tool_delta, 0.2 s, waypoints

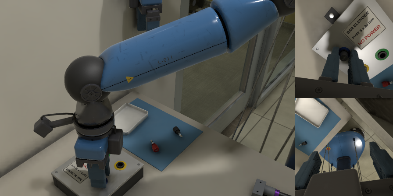R 2 375 778, 0 100 0, -23 0 97, 94. L -89 511 436, 0 100 0, 12 0 99, 21. Camera 1369, 0 59 80, 100 -1 0

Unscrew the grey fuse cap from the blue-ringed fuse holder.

R500500500 L500500500500500502504
